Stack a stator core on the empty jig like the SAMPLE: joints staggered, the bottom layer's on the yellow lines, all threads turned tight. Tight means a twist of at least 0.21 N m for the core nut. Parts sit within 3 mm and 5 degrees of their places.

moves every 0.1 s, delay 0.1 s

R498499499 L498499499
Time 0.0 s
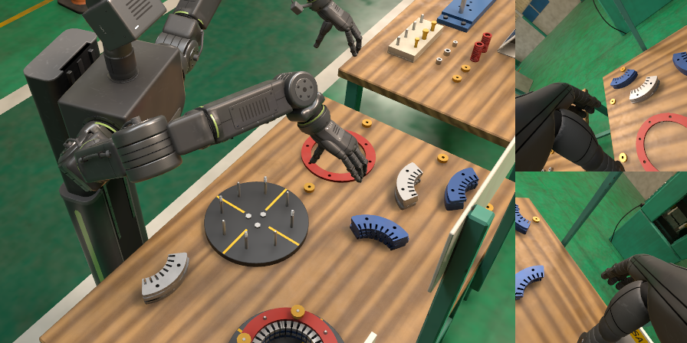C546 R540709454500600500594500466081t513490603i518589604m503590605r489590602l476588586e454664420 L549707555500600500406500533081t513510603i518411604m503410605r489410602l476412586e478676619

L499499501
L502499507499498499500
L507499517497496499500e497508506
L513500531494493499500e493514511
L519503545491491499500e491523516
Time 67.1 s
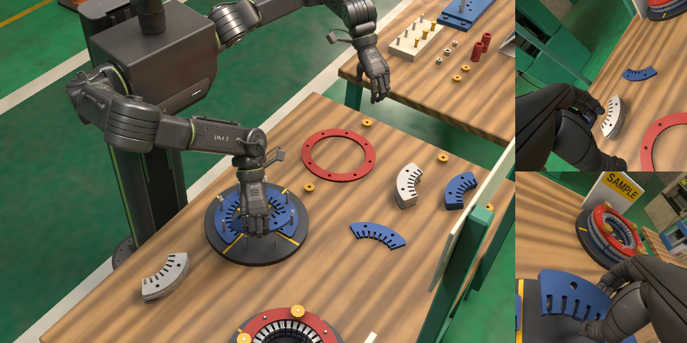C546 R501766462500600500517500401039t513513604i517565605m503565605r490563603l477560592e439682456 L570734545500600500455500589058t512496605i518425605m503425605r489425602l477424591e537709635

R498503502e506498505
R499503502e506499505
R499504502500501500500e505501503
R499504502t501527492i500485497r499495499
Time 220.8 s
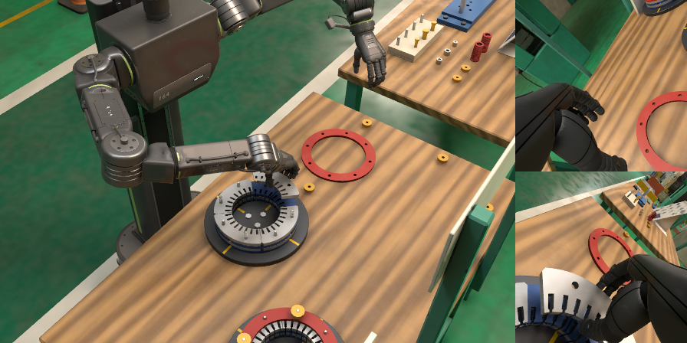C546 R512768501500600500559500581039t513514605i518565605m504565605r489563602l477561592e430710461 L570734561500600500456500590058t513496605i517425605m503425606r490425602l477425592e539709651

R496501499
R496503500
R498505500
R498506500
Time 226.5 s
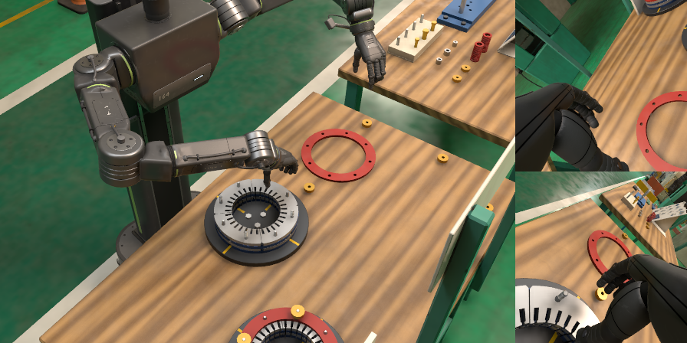C546 R511766500500600500559500581054t513506605i518573606m503572605r489572602l477572592e429710461 L570734561500600500456500590057t513502605i516418605m504446595r490443597l478436594e539709651

Li498497499m501506481r501508475l501512463
Lr501501490l500500479
Lm501500497
Lr500499496l500500497
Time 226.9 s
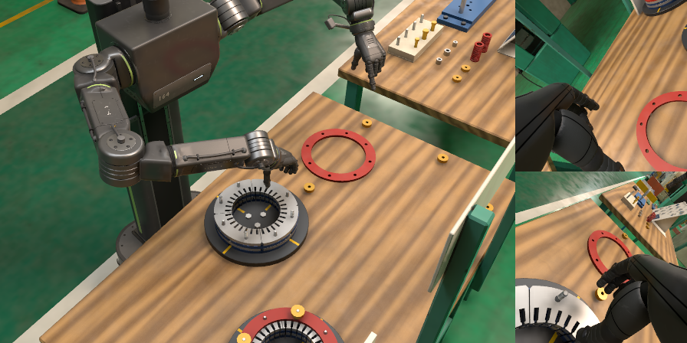C546 R511766500500600500559500581054t513506605i518573606m503572605r489572602l477572592e429710461 L570734561500600500456500590059t513510603i513413605m505463564r491467559l482467553e539709651

Lm500500499r500499497
Lr500500498
Rt500498500i499503500m500493498r500498500
Rt500492500i497509500m500481490r500485495l501493501
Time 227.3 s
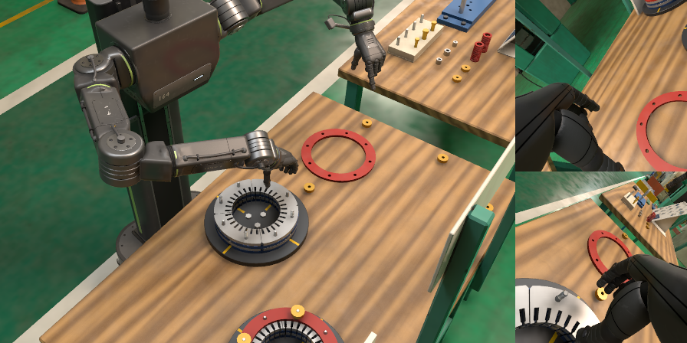C546 R511766500500600500559500581054t513506605i518573606m503572605r489572602l477572592e429710461 L570734561500600500456500590059t513511603i513414605m505463562r492466556l482467550e539709651

Rt500487499i496514499m501468472r501466479l504472495
Rt500487498i496512498m502475466r502467464l506460475
Rm501486471r499481465l503472462
Ri499502499r501494477l501490468
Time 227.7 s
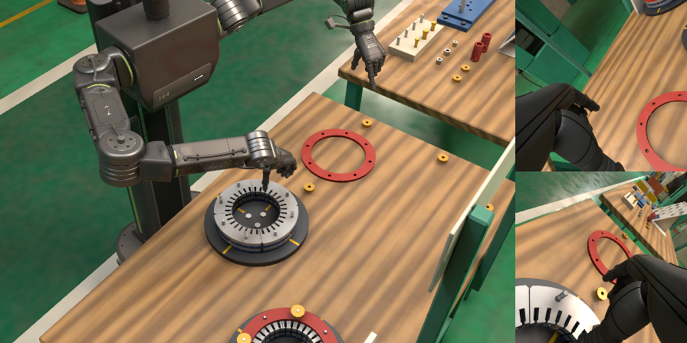C546 R511766500500600500559500581058t513492604i513587605m505539573r490536572l482535576e429710461 L570734561500600500456500590059t513511603i513414605m505463562r492466556l482467550e539709651

Rt500498500m500499494r501498492l500501484
Rr501500498l501500496
Rr500500498l501500498
Rr500501497
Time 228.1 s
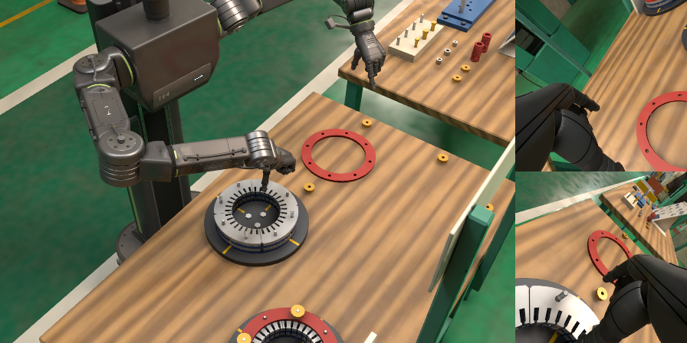C546 R511766500500600500559500581060t513489603i513586605m505537563r491534557l482532552e429710461 L570734561500600500456500590059t513511603i513414605m505463562r492466556l482467550e539709651

R501500503t500508501i500495500r500500498l500501498 L499499500500501499500t500492501i500505500
R505500508500502500500t500511497i500489493r500500499 L499499500500505499500t500488497i500511493
R513500518500506500500t500512494i500489491 L501502499500511500500t500485491i500510491
R524502532500511500500t500512488i500492488e529491514 L502508499500520500500t500487487i500507487
R535509545500515500500t500511489i500493490e541489522 L504519498500528500500t500490490i500506491
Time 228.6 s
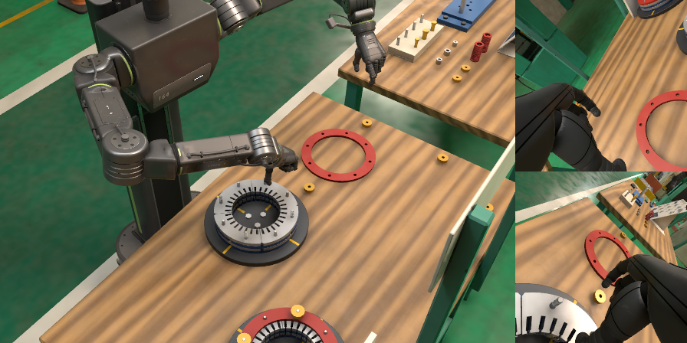C546 R513766504500600500562500579040t513503600i513573598m505537563r492534556l482533550e431709461 L570735561500600500462500593037t513495598i513427599m505463562r492466556l482467550e539709651

R543522556500519499500t500505499i500497499m500500499r500500499l500500499e554489533 L505533498500536500500t499497499i500503499r500500499
R547535561500520499500t500499499i500501499 L507545498500540500500t500502500i500500498
R546546560500520499500t500500499i500501500 L507553498499542500500t500499498i500500501
R539547552500518498500t500507497i501493497m500499499r500500499 L507556497499543499500t500492496i500504501m500500499r500500499l501500499e517497474
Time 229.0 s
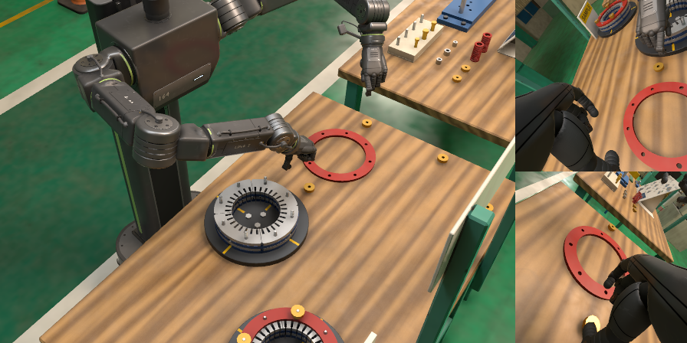C546 R525772518499600500574501567031t513509594i513569594m505537562r492534555l482533550e446706470 L572743560499600501495499600031t513490593i513431594m505463562r492466555l482467550e540708649

R529540540500513498500t500500498i500500498m500499500r500500501l500500501e540516540 L506557497499544499500t500500498i500499499m499500500r500500501l501500500
R518528527500509498500t500500499i500501500r500500501e524518526 L506557496499544499500t500498499i500500499m500500501
Rt501507498i501494498m500500499r500500499l500500499 L506557496499544499500t501494499i501506498m500500499r500500499l500499499
Rt500501499i500499499m500501500r500500499l501500500 L506557496499542499500t500501500i500502498m501500500r500499500l500500501
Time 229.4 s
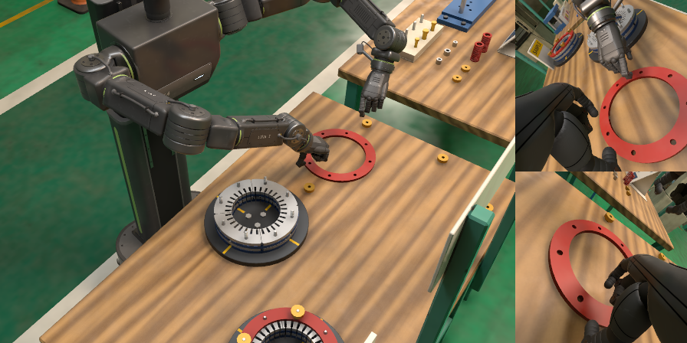C546 R537786533499600500585501553028t513511591i513568592m505536562r492534556l482533550e460710483 L575764559499600500547500588027t513487590i513432593m505463562r492466556l482467550e546707639

Rm500500501r500500501 L505556497499540499500t500497500i500502499m500500499r500500499l500499500
R499500501i499503501r500500501 L503550498500534499500t500504500i500498499m500500501r500500501l500500501
L502540498500525499500
L501527499500516499500e507510471
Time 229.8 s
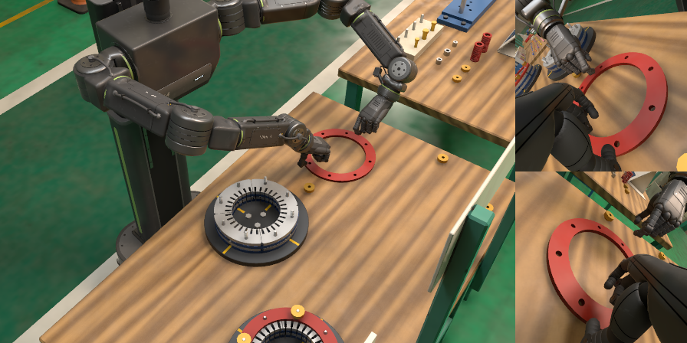C546 R538787534500600500585500552026t513513590i513567591m505536563r492534556l482533550e461712485 L577780559500600500577500564023t513485590i513435592m505463562r492466555l482467550e552711623

hold
hold
hold
hold
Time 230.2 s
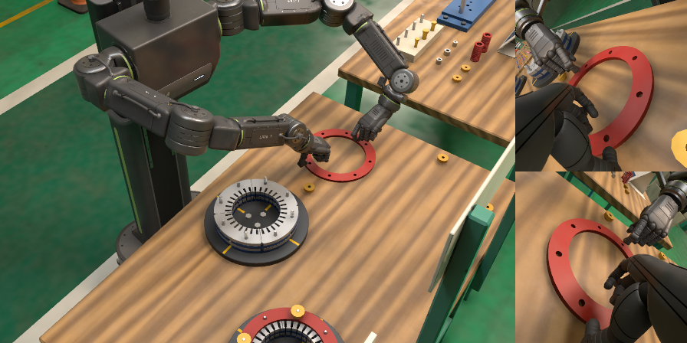C546 R538787534500600500585500552027t513512590i513567592m505536563r492534556l482533550e461712485 L578787558500600500585500552026t514488590i513434591m505463563r492466556l482467550e553713617

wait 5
R497501500 L496500501
R495503500e498509497 L495502502e500500500
R495507500e497514497 L495506502e500504500
R496510500e497518497 L496509501
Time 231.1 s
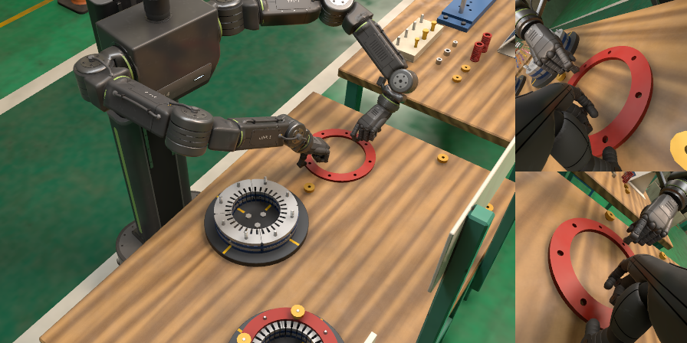C546 R537788534500600500585500552027t513512590i513567592m505536563r492534556l482533550e461712484 L577788559500600500585500552026t514488590i513434591m505463563r492466556l482467550e553713617

R497513500e497520498 L497512501
R498514500e500520501 L498513500
R499511501e499518501 L499510500
R499507501e498515500 L499507500
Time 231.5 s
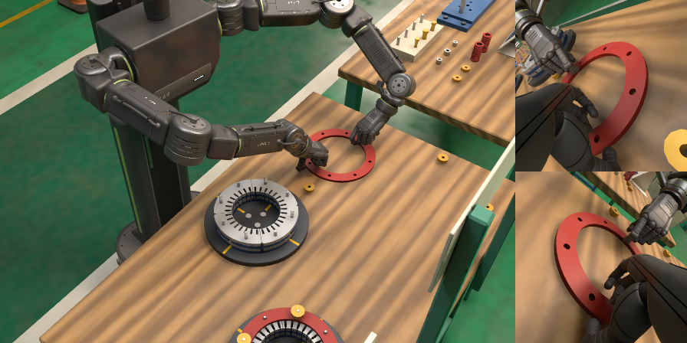C546 R537792534500600500585500552027t513512590i513567592m505536563r492534556l482533550e460718483 L577791559500600500585500552026t514488590i513434591m505463563r492466556l482467550e553715617

R498504500
L498501500
hold
hold
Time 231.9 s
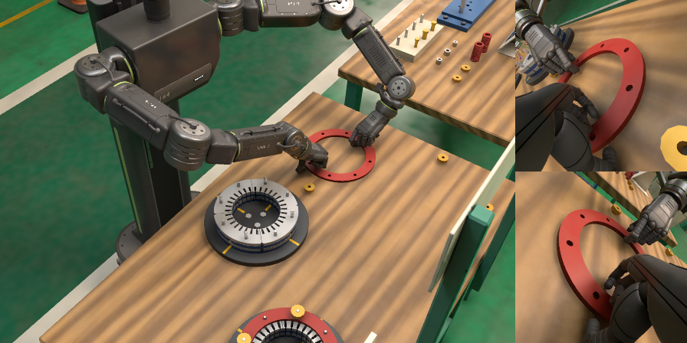C546 R537794534500600500585500552027t513512590i513567592m505536563r492534556l482533550e460721483 L577794559500600500585500552026t514488590i513434591m505463563r492466556l482467550e553716616

hold
L499499500
hold
hold
L499500500
Ri500500499
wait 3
